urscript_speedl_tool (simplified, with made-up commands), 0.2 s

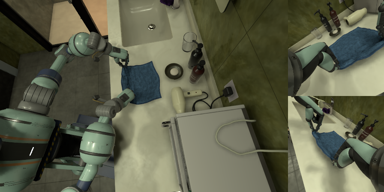R -174 722 245, -14 97 20, 73 -4 68, 0, tips 17 39 123, 17 56 124, 6 45 63, -10 43 55. L -194 721 440, 0 99 -10, -100 0 -9, 0, tips 14 -35 125, 18 -51 125, 6 -45 63, -10 -43 56. Camera 774, -10 94 32, 99 11 0

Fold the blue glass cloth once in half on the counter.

right: speedl(in_tool([-0.043, 0.066, -0.088, -0.32, -0.02, 0.04]), a=5)
right: rq_move(255)
right: set_thumb([0.000, 0.000, 0.000])
right: set_index([0.000, 0.000, 0.000])
right: set_middle([0.000, 0.000, 0.000])
right: set_ring([0.000, 0.000, 0.000])
left: speedl(in_tool([0.001, -0.054, -0.065, -0.01, 0.00, 0.09]), a=5)
left: rq_move(255)
left: set_thumb([0.000, 0.000, 0.000])
left: set_index([0.000, 0.000, 0.000])
left: set_middle([0.000, 0.000, 0.000])
left: set_ring([0.000, 0.000, 0.000])
